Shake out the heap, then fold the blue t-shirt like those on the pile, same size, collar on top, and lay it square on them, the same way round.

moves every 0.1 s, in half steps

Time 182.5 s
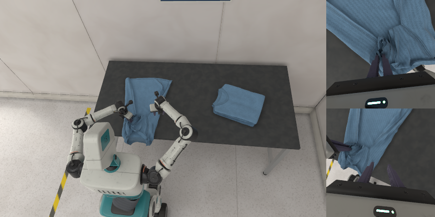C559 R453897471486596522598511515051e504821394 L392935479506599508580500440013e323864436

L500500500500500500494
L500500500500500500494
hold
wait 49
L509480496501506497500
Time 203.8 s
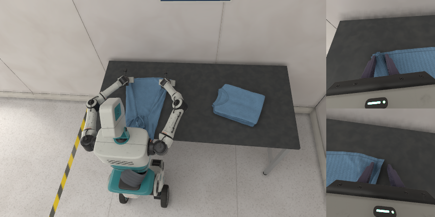C559 R472937572510578561599501484040e493861464 L383936582499579561600500502026e333881486

hold
hold
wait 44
R502504499499502498482 L500500500500500500490
L500500500500500500490
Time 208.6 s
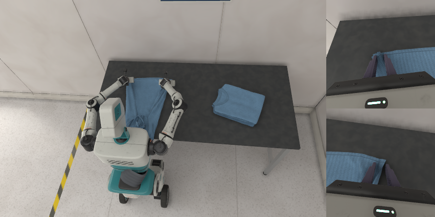C559 R472937572510578561599500483036e493861464 L383936582499579561600500502026e333881486

L500502500500500500490
L501502502500500500492
hold
L500500500
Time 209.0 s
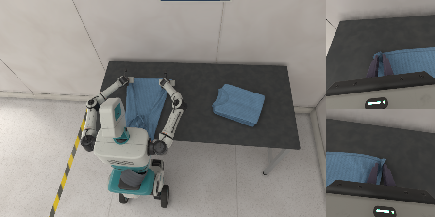C559 R472937572511578561599500483018e492861464 L383936582499579562600500502016e333881486

hold
hold
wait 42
R502504499498500501491 L500502500500500500494
R502504499498500501491 L500502500500500500494
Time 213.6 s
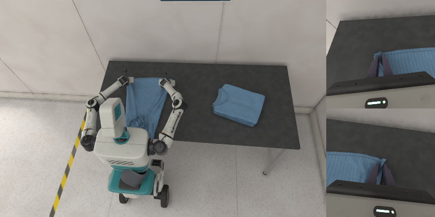C559 R472937572510579561599501483017e492861464 L383936582499579562600500502013e333881486

R502504499499500498491 L500500500500500500494
R502504499499500498495
hold
hold
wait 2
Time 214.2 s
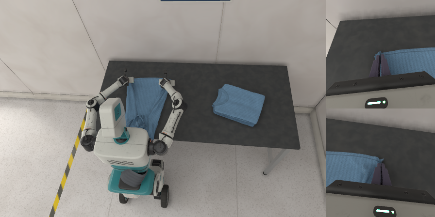C559 R472937572510579561599500483003e492861464 L383936582499579562600500502005e333881486

R503504501500500500490
hold
hold
R502504499
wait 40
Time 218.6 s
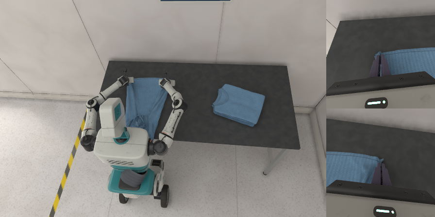C559 R472937572510579561599500483003e493861464 L383936582499579562600500502005e333881486

R502498499 L510486501
R500494500 L519470499
R498490501 L525462498
R497488499 L521464498
